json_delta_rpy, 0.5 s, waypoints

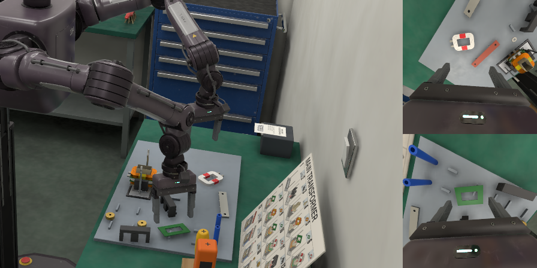R 504 -187 57, 10 -17 -98, -86 -50 0, 88. L 535 120 143, -1 0 -100, -79 -61 0, 95. Base. Camera 618 -1462 975, -5 89 -46, 99 11 12

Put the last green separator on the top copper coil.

{"right": {"position": {"x": 0.0, "y": -0.1, "z": -0.2}}, "left": {"position": {"x": 50.5, "y": 38.5, "z": 4.5}, "rotation": {"roll": 0.0, "pitch": -0.3, "yaw": 12.3}}}
